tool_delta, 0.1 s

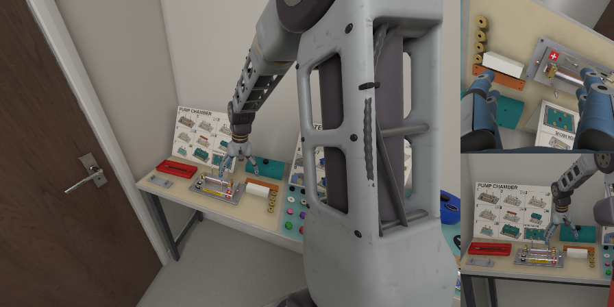R 35 414 505, 0 100 1, -100 0 -4, 126, tips 19 -73 147, 18 74 147, -18 74 147, -18 -74 147. Base. Head -18 33. Camera 541, 0 54 84, 100 0 0

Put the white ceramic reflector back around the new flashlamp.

R500495488500500492490t500509500i500491500m500490500r500508500 B500500500 E501500
